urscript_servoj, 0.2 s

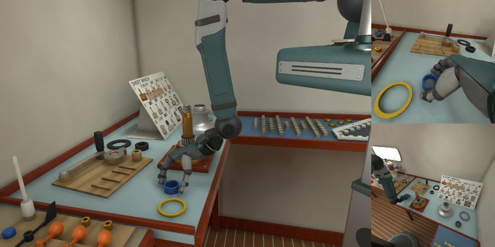R joints -55 76 116 -58 46, 298 405 21, -18 50 -85, 94 35 0, 62, tips 16 8 124, 21 85 126, 4 85 125. Torso joints 814. Base. Camera -300 659 408, 85 -44 -30, -47 -88 -4
servoj([-0.9666, 1.3220, 2.0159, -1.0205, 0.8055])
rq_move(91)
set_thumb([0.016, 0.008, 0.124])
set_index([0.021, 0.085, 0.126])
set_middle([0.004, 0.085, 0.125])
set_torso([0.814])
set_base([0.000, 0.000, 0.0000])

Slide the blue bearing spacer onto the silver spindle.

servoj([-0.9660, 1.3290, 2.0101, -1.0214, 0.8050])
rq_move(90)
set_index([0.021, 0.086, 0.125])
set_middle([0.004, 0.086, 0.125])
set_base([0.000, 0.000, 0.0004])
